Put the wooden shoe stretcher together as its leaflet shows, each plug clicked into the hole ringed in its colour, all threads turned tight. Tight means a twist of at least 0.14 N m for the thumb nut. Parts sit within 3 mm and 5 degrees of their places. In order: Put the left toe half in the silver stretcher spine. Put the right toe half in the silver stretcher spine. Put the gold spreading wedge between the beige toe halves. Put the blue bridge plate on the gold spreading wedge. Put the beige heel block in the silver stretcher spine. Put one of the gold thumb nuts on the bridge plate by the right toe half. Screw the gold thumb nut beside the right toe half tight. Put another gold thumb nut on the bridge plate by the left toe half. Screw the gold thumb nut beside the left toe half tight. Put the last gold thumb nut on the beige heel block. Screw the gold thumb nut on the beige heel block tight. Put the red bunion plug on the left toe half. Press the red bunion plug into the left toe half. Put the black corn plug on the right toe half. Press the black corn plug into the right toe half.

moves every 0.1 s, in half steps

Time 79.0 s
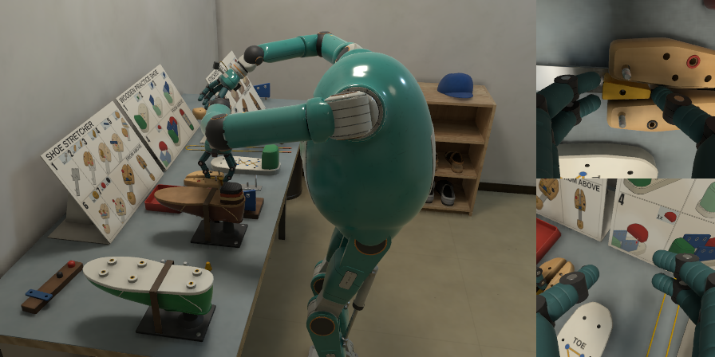C528 R444654676427563475467499594047t500467645i512532647m488532646e553615727 L457698625490600498402491516047t500533645i512470647m488469646e470628552

L518484498t500501501
L520498498t500498500i500499500
L512506497
L504508500
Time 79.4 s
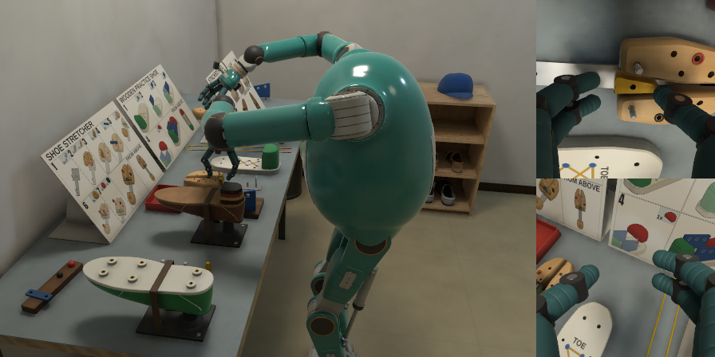C528 R444654676427563475467499594047t500467645i512532647m488532646e553615727 L460696625490600498402491516047t500533646i512470647m488469646e469627552

L500508500
Lt500499500
L500504500
hold
hold
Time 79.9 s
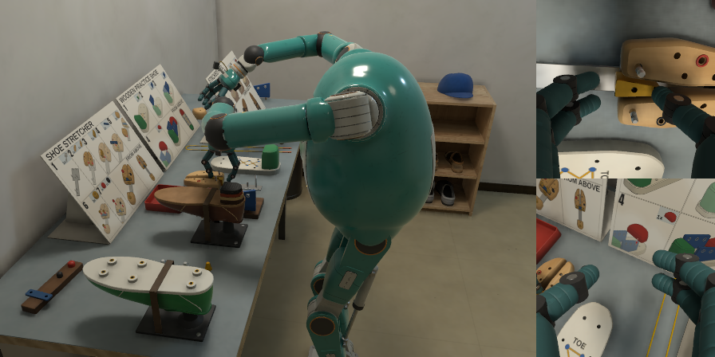C528 R444654676427563475467499594047t500467645i512532647m488532646e553615727 L460697625490600498402491516046t500532646i512469647m488469646e469628552

L500500500
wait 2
L500502500
L500502498
hold
L500502496
Lt500499499
hold
